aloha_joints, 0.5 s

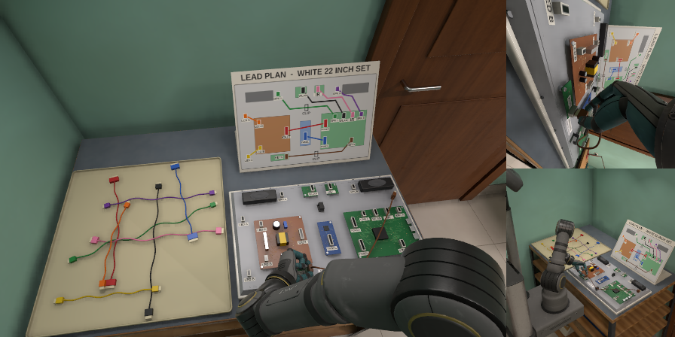R joints -31 37 26 121 -78 78 95, 362 147 909, 2 -74 -67, 100 0 3, 6, tips 13 26 104, 13 51 105, 6 37 52. Torso joints 585. Base. Camera 160 299 1601, 58 -7 -81, -12 -99 0
[-0.534, 0.638, 0.455, 2.109, -1.363, 1.355, 1.665, 0.07, 0.013, 0.026, 0.104, 0.013, 0.051, 0.105, 0.006, 0.037, 0.052, 0.585, 0.000, 0.000, 0.000]

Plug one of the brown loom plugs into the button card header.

[-0.546, 0.658, 0.445, 2.104, -1.373, 1.361, 1.700, 0.00, 0.014, 0.039, 0.100, 0.015, 0.039, 0.101, 0.006, 0.038, 0.053, 0.585, 0.000, 0.000, 0.000]
